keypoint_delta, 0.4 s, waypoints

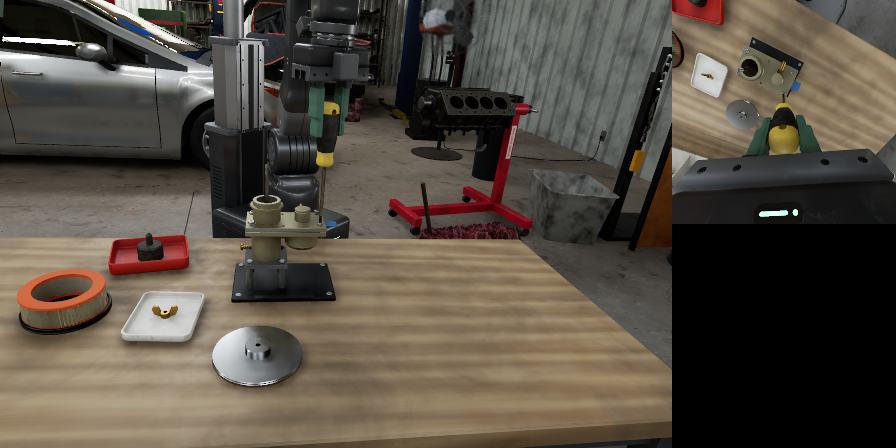R -4 143 727, -1 100 0, 80 1 60, 32. Base. Camera 439, 3 39 92, 100 -7 0

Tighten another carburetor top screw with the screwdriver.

R500495502528501491473500509 B500500500
